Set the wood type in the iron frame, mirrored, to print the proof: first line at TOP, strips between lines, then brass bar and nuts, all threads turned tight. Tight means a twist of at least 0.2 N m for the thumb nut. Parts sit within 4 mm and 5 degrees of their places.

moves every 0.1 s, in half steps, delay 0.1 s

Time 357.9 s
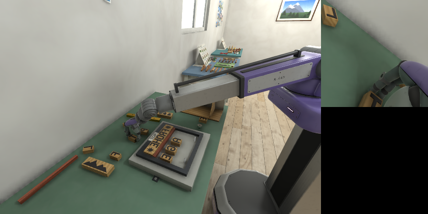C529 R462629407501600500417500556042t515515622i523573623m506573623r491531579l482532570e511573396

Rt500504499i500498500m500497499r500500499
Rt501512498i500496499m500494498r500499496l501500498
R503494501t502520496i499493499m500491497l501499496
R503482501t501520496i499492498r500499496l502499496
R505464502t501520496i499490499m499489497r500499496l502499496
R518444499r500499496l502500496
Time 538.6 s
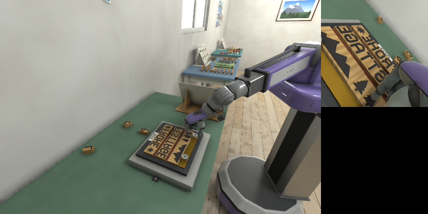C529 R537617395500600500401500515023t513515623i515570623m506536587r492532578l481532570e587561405

R497500499t509515498
Rt507517497
R493498490t504518497
R483498473t500519496
R503498467t499517496
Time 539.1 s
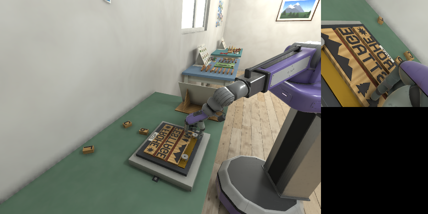C529 R535617392500600500401500515011t523527621i515570623m506536587r492532578l481532570e585561403

R551500473t495507498
R569498498t494494502
R540498529t494490503
R512498548t496491502
R512500557t498495501
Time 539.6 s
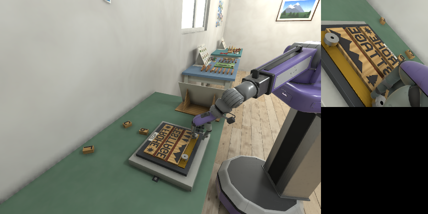C529 R543617393499600499401500515015t516527622i516578623m506536587r492532578l481532570e594561404

R497498551
R454498533i500490500
R436498507i500496500
R463498477i500499500
R490498455i500501500
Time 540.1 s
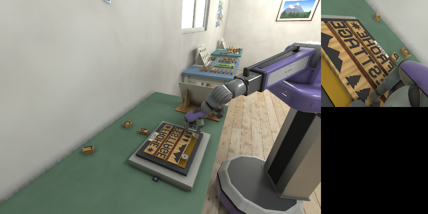C529 R536617398500600500401500515015t510522622i515569623m506536587r492532578l481532570e586561408

R490498447
R506498452t513505500
R548498463t518513499i500501500
R565498495t509511498
R538498530t501502500
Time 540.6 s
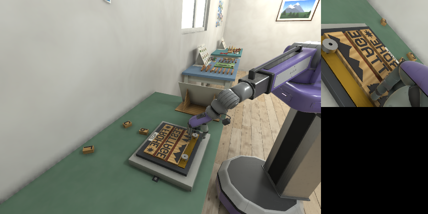C529 R543617389500600500401500515013t519525621i515571623m506536587r492532578l481532570e592561400

R512498548t497499501
R514500556
R498500553
R453498536t499500500i499490500
R436498507
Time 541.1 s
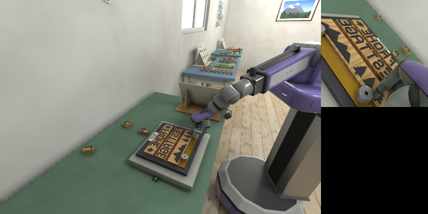C529 R543617400500600499401500515015t516524622i515573623m506536587r492532578l481532570e594561409

R464498474i500499500
R489498454
R490498447
R506498452t513506500i500501500
R548498463t517514499
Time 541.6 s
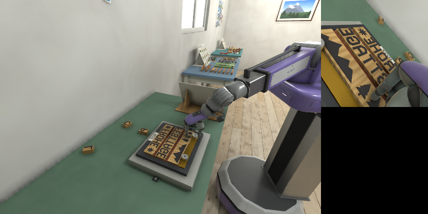C529 R535617392500600500401500515026t507512623i515570623m506536587r492532578l481532570e585561403

R563498496t508511498
R538498530t500502500
R513498550t497499501
R515500558
R498498553
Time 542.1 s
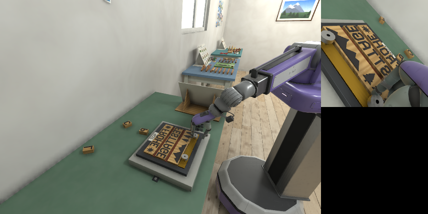C529 R544617396500600499401500515017t516525622i515578623m506536587r492532578l481532570e594561407

R455498535i499491499
R437498506i500496499
R464500474i500499500
R489498454i500502500
R488496447
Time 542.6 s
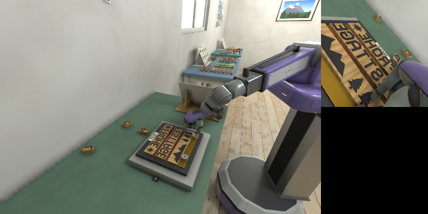C529 R536617396500600500401500515018t503520622i515570623m506536587r492532578l481532570e586561406

R506498452t514505500
R548498463t517514499
R565500495t508511498
R538498530t500502500
R513498550t497499500
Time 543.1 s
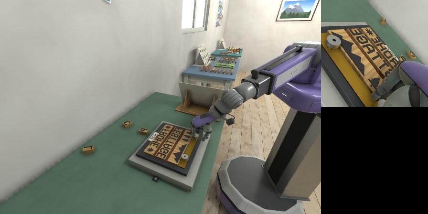C529 R543617390500600500401500515013t518526621i515571623m506536587r492532578l481532570e592561400

R514498556
R498498553i498494499
R455498535i499491499
R437498506
R464500474i501500500
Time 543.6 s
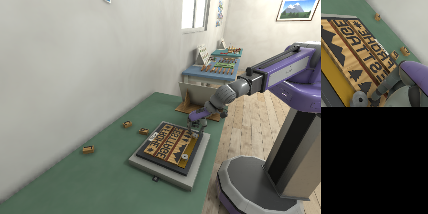C529 R537617400500600499401500515013t515524622i515569622m506536587r492532578l481532570e587561409

R489498454
R490498447
R508498451t514503501i500501500
R550498458t523507502
R556498486t527513501
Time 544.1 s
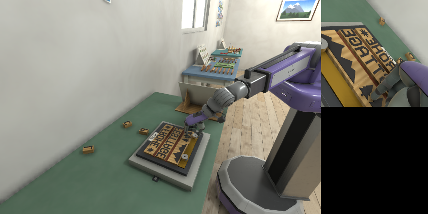C529 R539617389500600500401500515018t512521622i516571623m506536587r492532578l481532570e589561400

R516500530t507505499
R484500542t498500500
R484500526
hold
Rt498499500
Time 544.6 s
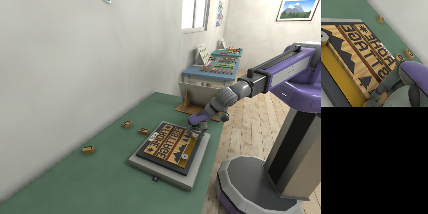C529 R540617394500600500401500515014t516524622i516571623m506536587r492532578l481532570e590561405

Ri499501500
Rt499501500i499503500
R501500502500504500500t500505500i500499500
R501500502501506502500
R501500502502506499500t500501500
R501500502502508499500t500499500
R501500502500508500500i500498500
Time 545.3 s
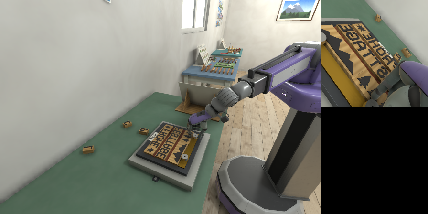C529 R540617394500600500402500519012t515526622i515571623m506536587r492532578l481532570e590561404

R501500502500510500500
R501500502500514500500
R501500502500518500500i499498500
R501500502500520500500
R501500502500522500500i500497500
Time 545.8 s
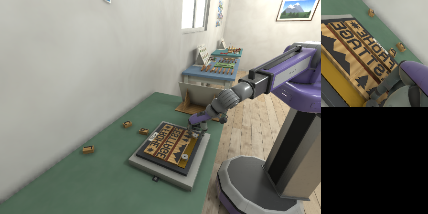C529 R540617394499600500405499531012t515525622i515569623m506536587r492532578l481532570e589562400

R501500502500524500500i500496500
R501500502499526498500i501496500
R501500502499526498500i501495500
R501500502500524500500i501495499
R501500502500522500500t500504499i500497499m500500499
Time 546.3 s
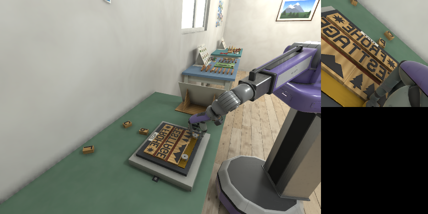C529 R540617395500600500414500551010t515525622i516565623m506536587r492532578l481532570e587562395

R501500502500520500500t501515496i501486497m500499497r500499498l501500498
R503500501500518500500t503527489i504473491m500498496r500499496l502499496
R503500501502514499500t505535483i507464484m500498496
Rt505534484m500498496r500499496l502499496
R501500502499502498500t505535484i506463483m500498496r500499496l501499496
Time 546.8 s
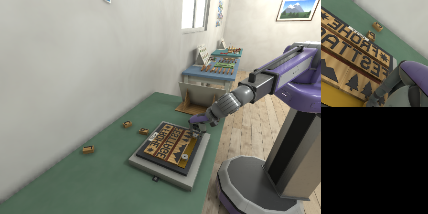C529 R540617395499600501423499564004t514529621i517562622m506534583r492531575l483531566e585562392

Rm500499496r500499496
Rm500499496r500499496l501499496
R503500501500500500500t507535482m501499496r500499496l501500496
R503500501500508500500m501499496r500499496
R501500502500520500500t507535483m500499496r500499496l500500498
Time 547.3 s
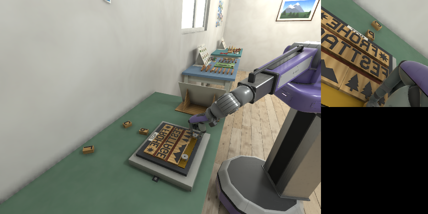C529 R539617394500600500424500564003t514529621i516562622m507532577r492529569l484530560e584562391

R501500502500528500500m500499496r500499496l500500498
R502500504500530500500
R502500504500532500500m500500497r500500497l500501499
R502500504500534500500
R504500503499534498500t512535483m500501498r500501498
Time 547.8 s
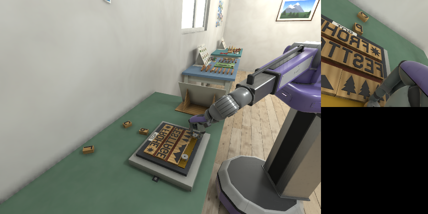C529 R539617394499600500439499579002t510529621i517562622m507531572r492528566l483530557e581562387

R504500503499532498500
R504500503500526500500
Rt516535482m500501499r499500498
hold
R504500503499502498500
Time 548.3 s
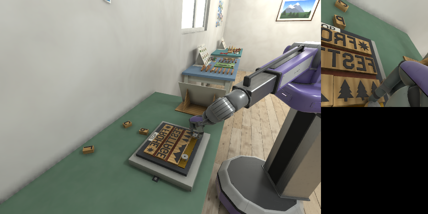C529 R539617394499600500458499591002t508530621i517561622m507532570r492529564l483531557e576562384

hold
Rt518536482i506465484
R504500503499508498500
R504500503500516500500
R504500503500518500500
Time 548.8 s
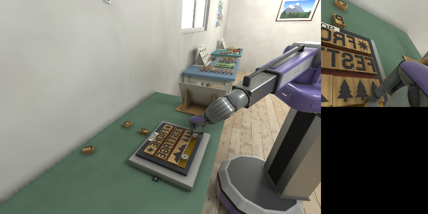C529 R539617395500600500461500592003t509529621i517561622m507533570r492529564l483531557e575562383

R504500503500518500500t518536481
hold
R503500501499506498500
Rt519537480i506465484
hold
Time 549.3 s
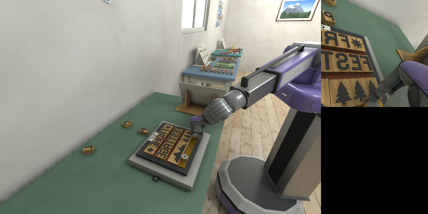C529 R539617395500600500470499595003t509529621i517562622m507533570r492529564l483531557e573562382

hold
R501498502500500500500
Rt519537480i506465484
Rt513535481
Rt492511495
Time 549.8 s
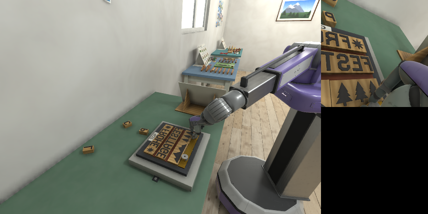C529 R538618396500600501470499595000t529556609i517556621m507533570r492529564l483531557e572563383

Rt490506500i507467482
hold
Rt494507498
R508498494498494501500t493498502i504476488m500500503r500500502l501500503
R510498493498486501500t492479509i500498498m500501506r500501506l500500504
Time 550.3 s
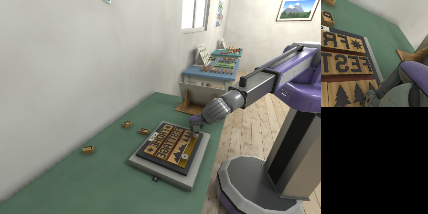C529 R538618396500600501470499595000t527558611i517556621m507533570r492529564l483531557e573563383

R510498493499480498500t490467512i498516501m500501513r499503513l500500510
R508498494499478498500t490466511i497518501m499502512l500500508
R507498496499478498500t488460511i498518501m499503509l500501507
R507498496498482501500t486455509i499508500m499503505r500501503l500502506
R509490495498486501500t483450508i499501500m500501503
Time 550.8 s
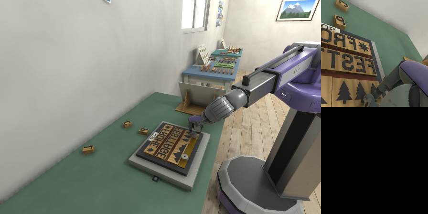C529 R538617395500600501456499590000t527551614i515574622m506535584r491531577l483531566e576562384

R511480494500486500500t481446507
R514464501499482498500t478452503m500500501
R506446515497474499500t496499500i500499500l500500501
R503426532496452497500t505517501
R506410546495430496500t508520502
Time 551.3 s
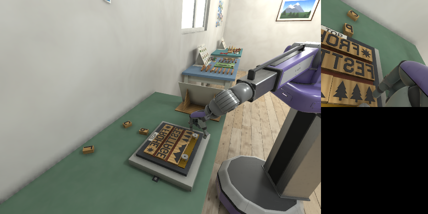C529 R540608396500600499439501579038t508503622i514575622m506536587r491532579l482532570e582552392

R508402554495414496500t505514499
R509402556495408496500
R507402557497406495500
R507404557497408495500
R507418548497422495500
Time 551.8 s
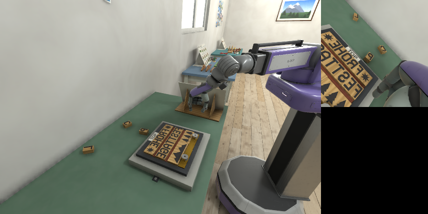C529 R542586408507600499403507522019t515521622i514575622m506536587r491532579l482532570e590535415

R505434540500436496500
R503452528501454497500
R504466520499468498500
R504482512499482498500
hold
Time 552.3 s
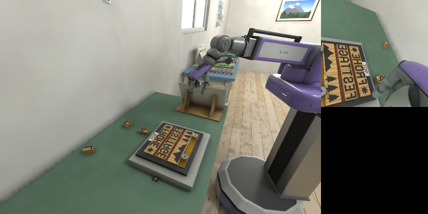C529 R543571417509600503405510470019t515522622i514575622m506536587r491532579l482532570e588522432

hold
R501498502
hold
hold
hold
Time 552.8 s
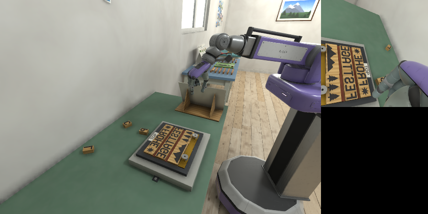C529 R543570418509599503406510467019t515522622i514575622m506536587r491532579l482532570e588521433

hold
hold
hold
hold
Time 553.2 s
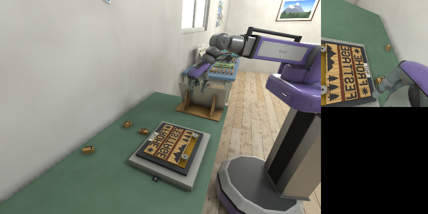C529 R543570418510599503406510467019t515522622i514575622m506536587r491532579l482532570e588521433

hold
hold
hold
hold
hold
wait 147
done
